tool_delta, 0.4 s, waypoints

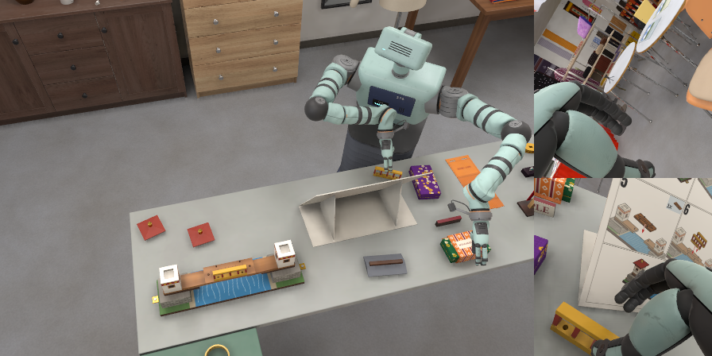R 504 1365 1181, 30 95 -9, -28 0 -96, 42, tips 13 12 104, 17 66 105, 3 67 105. L 661 1235 691, 14 93 -34, 14 33 94, 41, tips 13 -13 105, 18 -66 105, 3 -66 105. Base. Camera 1445, 0 78 63, 100 0 0

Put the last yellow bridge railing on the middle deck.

R498500506500500500498t500503500i500498500m500497500 L500500500500500500499t500500500i501500500m501501500 B500500500
